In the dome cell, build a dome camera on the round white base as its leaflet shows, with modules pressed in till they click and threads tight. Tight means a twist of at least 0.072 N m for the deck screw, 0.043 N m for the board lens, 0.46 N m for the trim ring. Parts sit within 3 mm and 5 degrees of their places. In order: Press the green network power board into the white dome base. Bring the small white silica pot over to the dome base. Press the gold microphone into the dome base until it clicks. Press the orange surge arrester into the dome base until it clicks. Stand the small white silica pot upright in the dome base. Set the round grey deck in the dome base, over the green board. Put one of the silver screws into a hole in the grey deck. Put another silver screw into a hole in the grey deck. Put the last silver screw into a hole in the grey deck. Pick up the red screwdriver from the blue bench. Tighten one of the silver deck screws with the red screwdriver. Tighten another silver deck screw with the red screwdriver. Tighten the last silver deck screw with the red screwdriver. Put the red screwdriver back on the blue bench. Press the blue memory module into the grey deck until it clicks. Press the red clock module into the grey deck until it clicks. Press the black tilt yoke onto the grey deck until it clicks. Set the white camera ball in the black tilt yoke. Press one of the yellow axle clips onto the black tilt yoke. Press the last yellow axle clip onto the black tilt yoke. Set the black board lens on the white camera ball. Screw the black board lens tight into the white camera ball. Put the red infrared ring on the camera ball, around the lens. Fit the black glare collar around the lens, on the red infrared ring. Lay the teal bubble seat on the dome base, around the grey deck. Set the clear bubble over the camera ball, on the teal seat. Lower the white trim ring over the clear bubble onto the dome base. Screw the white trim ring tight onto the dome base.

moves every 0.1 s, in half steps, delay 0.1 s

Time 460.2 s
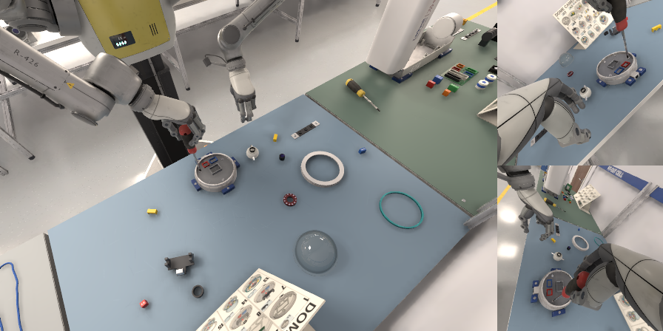C555 R453625365502600501600498501026t515528634i525570635m507571635r489565632e372509348 L488651415500600500461500592042t514478634i526420635m507420635r489456571e542552473

Rt493518495
R496502500500502500500t493518495
Rt493518495
Rt493518495
Rt493518495
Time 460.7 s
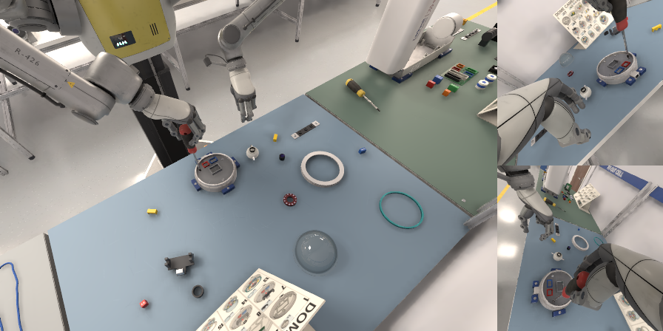C555 R453624365502600500600498501026t515528634i525570635m507571635r489565632e372509348 L488651415500600500461500592042t514478634i526420635m507420635r489456571e542552473

R498500500t493518495
R498496500t493518495
R498490500t493518495
R498486500t493518495
R498486504500480500500t493518495
R498488506500452500500t493518495
R496492498500424500500t493518495e420626420
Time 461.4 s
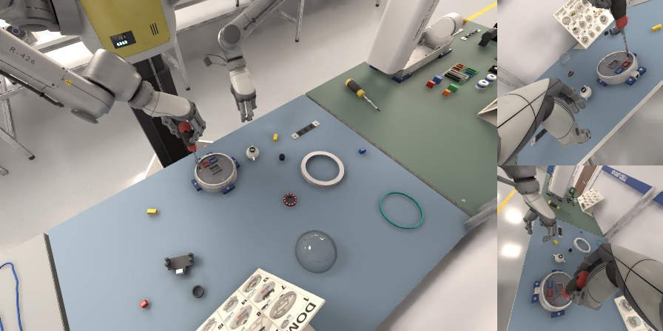C555 R453622366501600500599499511026t515528634i525570635m507571635r489565632e370510347 L489651415500600500461500592042t514478634i526420635m507420635r489456571e542552473

R494496490500402500500t493518495
R492498490500390500500t493518495
R496498496502386498500t493518495
R500496502502386500500t493518495
R500498502502386500500t493518495
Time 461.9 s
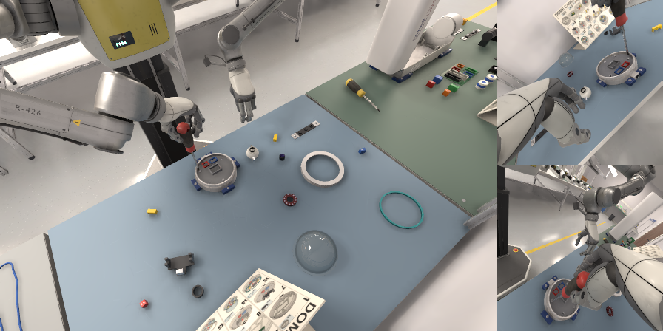C555 R452622364501600501552499585026t515528634i525570635m507571635r489565632e360540332 L488651415500600500461500592042t514478634i526420635m507420635r489456571e542552473

R500498502500386502500t493518495
R500500500500386502500t493518495e614516526
R502498500500386502500t493518495
R502498500498386502500t493518495e612492544
R502496502498386502500t493518495
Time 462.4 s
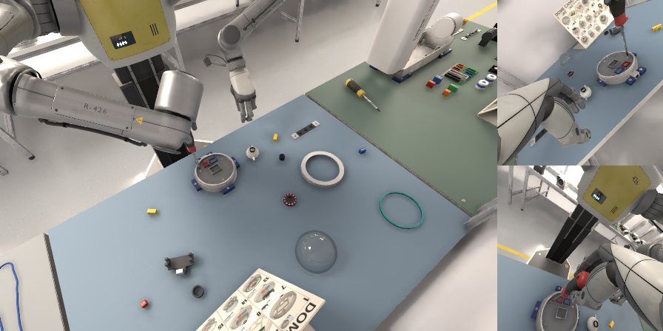C555 R453622364501600502453498588026t515528634i525570635m507571635r489565632e385547336 L488651415500600500461500592042t514478634i526420635m507420635r489456571e542552473

R500496502496386502500t493518495
R498498502496386502500t493518495e572476546
R498498502498384502500t493518495
R498498502498384502500t493518495i499488496
R500496502498386502500t493518495
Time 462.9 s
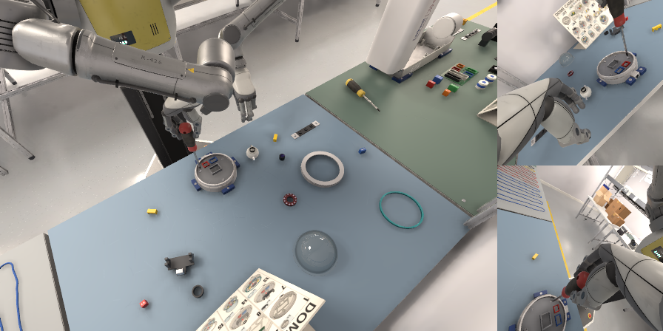C555 R453622364500600501400500494026t515528634i525570635m507571635r489565632e405539348 L489651415500600500461500592042t514478634i526420635m507420635r489456571e542552473

R500496502496386500500t494518495e514454526
R498496502498386500500t494518495
R496496504498386500500t494518495
R496496504498386500500t494518495
R496498504498386500500t494518495
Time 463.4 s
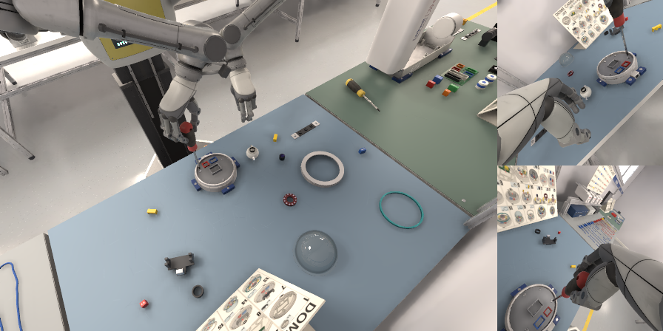C555 R454622365500600500445500417026t515528634i526569635m507571635r489565632e405530351 L489651415500600500461500592042t514478634i526420635m507420635r489456571e542552473

R496498502498386500500t494518495
R496498502500386500500t494518495
R496496504500386500500t494518495
R494496504500386498500t494518495
R492498504500386498500t494518495
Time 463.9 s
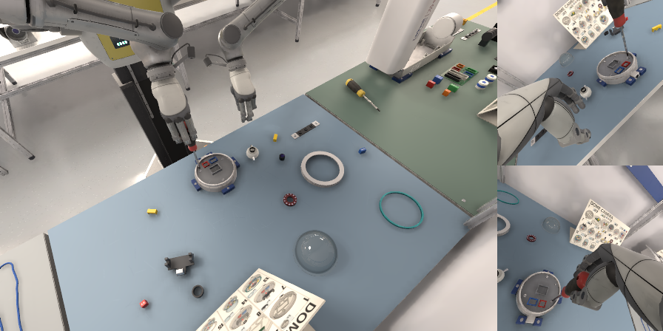C555 R454622365500600499544499410026t515528634i526569635m507571635r489565632e389522346 L488651415500600500461500592042t514478634i526420635m507420635r489456571e542552473

R492500502500386498500t494518495m500495498e392500470
R492502502502388500500t494518495e408494482
R494502500502404498500t494518495e438488494
R496500500502426498500t494518495
R498498500502448498500t494518495
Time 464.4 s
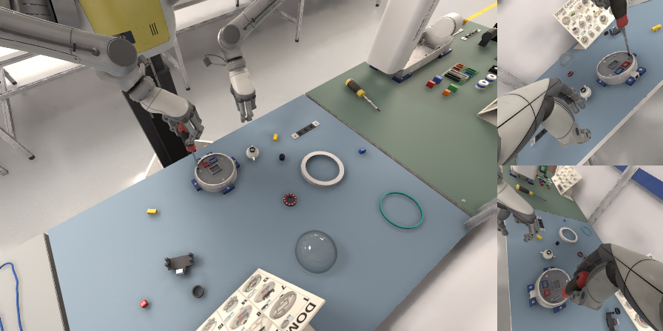C555 R453623365500600499598500483026t515528634i526569635m507571635r489565632e366520340 L488651415500600500461500592042t514478634i526420635m507420635r489456571e542552473

R500496500502472496500t494518495
R500498500t494518495
Rt494518495
Rt494518495
Rt494518495
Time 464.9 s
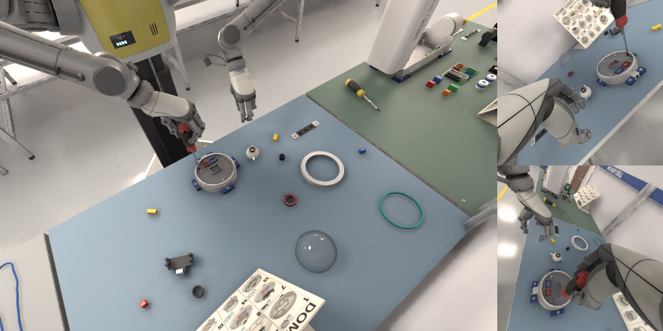C555 R453622365502600500600498501026t515528634i526569635m507571635r489565632e364517341 L488651415500600500461500592042t514478634i526420635m507420635r489456571e542552473

R498498502t494518495
Rt494518495
Rt494518495
Rt494518495
Rt494518495
Rt494518495
Rt494518495
Rt494518495
Rt494518495
R498502504t495518495
R498504504t495518495
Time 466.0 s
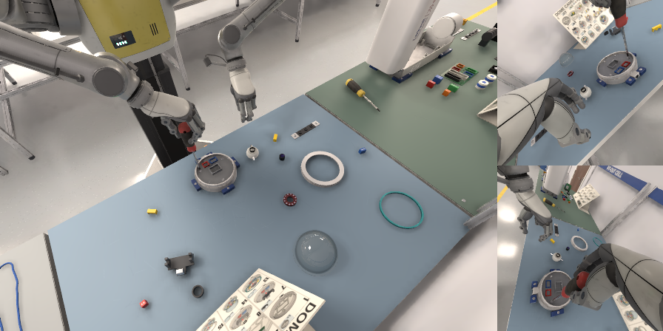C555 R453622365502600500600498501026t515528634i526569635m507571635r489565632e364517341 L488651415500600500461500592042t514478634i526420635m507420635r489456571e542552473

R498504502t495518495
R498502502t495518495
R496504504t495518495
R496506504t495518495
Rt495518495
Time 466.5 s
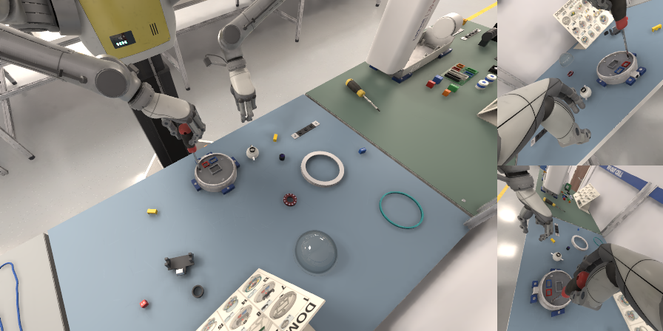C555 R453624365502600500600498501026t515528634i526569635m507571635r489565632e365518341 L488651415500600500461500592042t514478634i526420635m507420635r489456571e542552473

R498504502t495518495
Rt495518495
Rt495518495
Rt495518495
Rt495518495
Rt495518495
Rt495518495
R496500504500506500500t495518495
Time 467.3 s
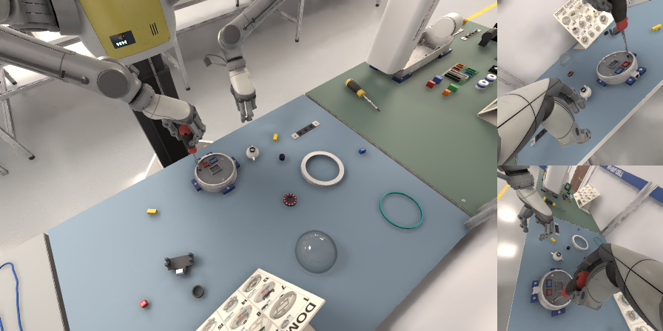C555 R453624365502600500600498501026t515528634i526569635m507571635r489565632e365519340 L488651415500600500461500592042t514478634i526420635m507420635r489456571e542552473

R496504504500526502500t495518495e504520492
R498504504500548502500t495518495
R500504500498576500500t495518495
R502504500498596498500t495518495m500496499
R504502500498606498500t496519495e586524508
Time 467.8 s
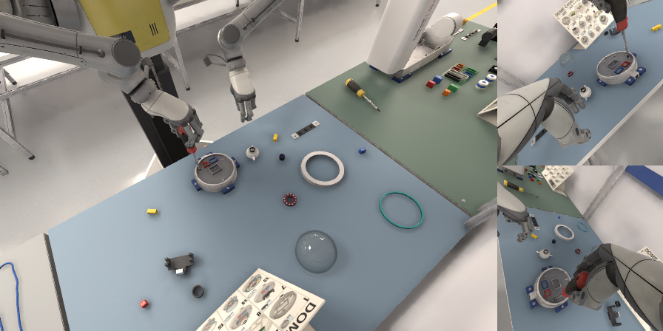C555 R453625365501600500591499460025t515528634i526569635m507570635r489565632e366524338 L488651415500600500461500592042t514478634i526420635m507420635r489456571e542552473

R502502500498610500500t496519495
R502502500498610502500t496518495
R500502502498608502500t496518495e606518534
R498502502498592502500t496518495
R496502502498574502500t496518495
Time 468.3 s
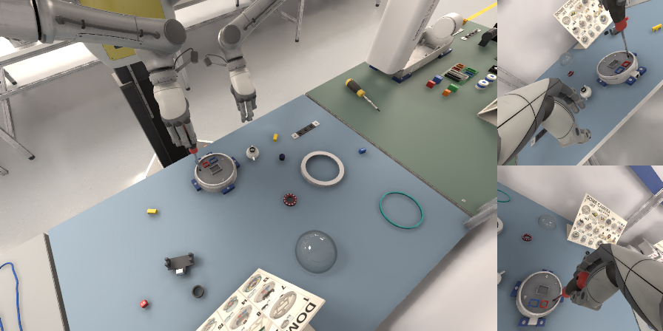C555 R454625365501600500519499402026t515528634i526569635m508571635r489565632e389529343 L489651415500600500461500592042t514478634i526420635m507420635r489456571e542552473

R496502500498544502500t496518495
R496502500498518502500t496518495
Rt496519495
Rt496518495
R498502500500504500500t496518495
